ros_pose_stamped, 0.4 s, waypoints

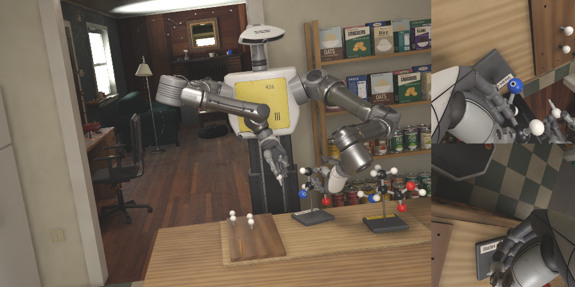R 440 60 169, 74 16 -66, -64 47 -60, 13, tips 16 35 134, 26 65 135, 6 64 135, -11 47 60. L 532 192 181, -87 -49 6, 2 9 100, 12, tips 16 -36 134, 25 -65 136, 7 -65 135, -11 -43 71. Base. Camera 2174 164 648, -97 -18 -19, -16 98 -12
right_pose: {position: {x: 0.4399, y: 0.0601, z: 0.1688}, orientation: {x: -0.493, y: 0.765, z: -0.143, w: 0.389}}
right_gripper: {position: 0.0127}
right_thumb: {thumb_x: 0.0160, thumb_y: 0.0352, thumb_z: 0.1341}
right_index: {index_x: 0.0259, index_y: 0.0645, index_z: 0.1353}
right_middle: {middle_x: 0.0064, middle_y: 0.0638, middle_z: 0.1347}
right_ring: {ring_x: -0.0115, ring_y: 0.0469, ring_z: 0.0602}
left_pose: {position: {x: 0.5321, y: 0.1919, z: 0.1806}, orientation: {x: 0.578, y: -0.368, z: -0.346, w: 0.641}}
left_gripper: {position: 0.0124}
left_thumb: {thumb_x: 0.0162, thumb_y: -0.0363, thumb_z: 0.1343}
left_index: {index_x: 0.0252, index_y: -0.0647, index_z: 0.1356}
left_middle: {middle_x: 0.0068, middle_y: -0.0651, middle_z: 0.1355}
left_ring: {ring_x: -0.0109, ring_y: -0.0434, ring_z: 0.0712}
base: {forward: 0.0000, left: 0.0000, turn_left: 0.000}

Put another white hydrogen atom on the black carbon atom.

right_pose: {position: {x: 0.4335, y: 0.0996, z: 0.1888}, orientation: {x: -0.523, y: 0.669, z: -0.170, w: 0.500}}
right_gripper: {position: 0.0000}
right_thumb: {thumb_x: 0.0170, thumb_y: 0.0491, thumb_z: 0.1301}
right_index: {index_x: 0.0246, index_y: 0.0567, index_z: 0.1327}
right_middle: {middle_x: 0.0060, middle_y: 0.0594, middle_z: 0.1329}
right_ring: {ring_x: -0.0115, ring_y: 0.0470, ring_z: 0.0602}
left_pose: {position: {x: 0.5320, y: 0.1914, z: 0.1807}, orientation: {x: 0.578, y: -0.368, z: -0.346, w: 0.641}}
left_gripper: {position: 0.0119}
left_thumb: {thumb_x: 0.0159, thumb_y: -0.0359, thumb_z: 0.1348}
left_index: {index_x: 0.0247, index_y: -0.0638, index_z: 0.1348}
left_middle: {middle_x: 0.0068, middle_y: -0.0653, middle_z: 0.1355}
left_ring: {ring_x: -0.0109, ring_y: -0.0432, ring_z: 0.0718}
base: {forward: 0.0001, left: -0.0001, turn_left: 0.000}
